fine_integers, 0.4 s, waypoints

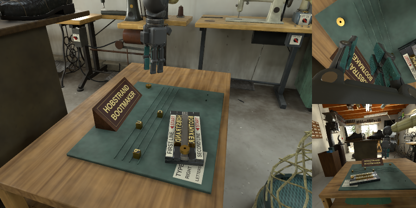R 790 -24 143, 4 4 -100, -69 72 1, 40. Base. Camera 585 729 432, 22 -84 -50, -97 -25 0
79011,-2405,14323,-11517,28698,415,3971,0,0,0

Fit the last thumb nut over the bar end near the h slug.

83054,-9616,7351,-18799,25209,24,3972,1,0,3
